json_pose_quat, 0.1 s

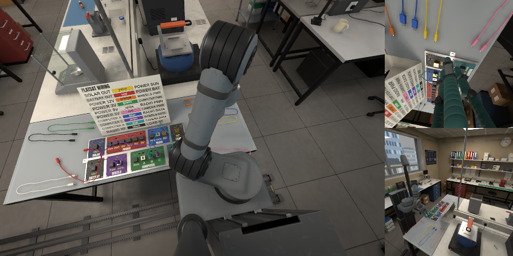R 366 60 1020, 15 25 -96, -54 -79 -29, 27. Base. Camera 2 158 1706, 46 -8 -89, -17 -98 0
{"arm": {"position": [0.366, 0.060, 1.020], "rotation": [0.142, -0.945, 0.291, -0.038], "gripper": 0.027}, "base": [0.000, 0.000, 0.000]}

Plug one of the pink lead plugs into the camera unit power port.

{"arm": {"position": [0.350, 0.035, 1.001], "rotation": [0.223, -0.941, 0.250, -0.053]}}
